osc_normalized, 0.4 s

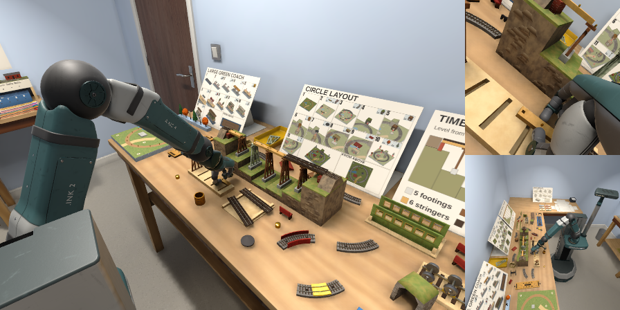R 305 -493 12, 14 4 -99, 23 -97 0, 5, tips 17 32 107, 18 59 109, 7 44 63. Base. Camera -361 -154 562, 74 -43 -51, -53 -84 -7

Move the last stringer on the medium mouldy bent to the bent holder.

[-0.019, -0.039, 0.186, -0.012, 0.010, -0.001, 0.61, -0.008, -0.038, 0.000, -0.008, 0.059, -0.005, 0.000, -0.004, 0.050, 0.000, 0.000, 0.000]
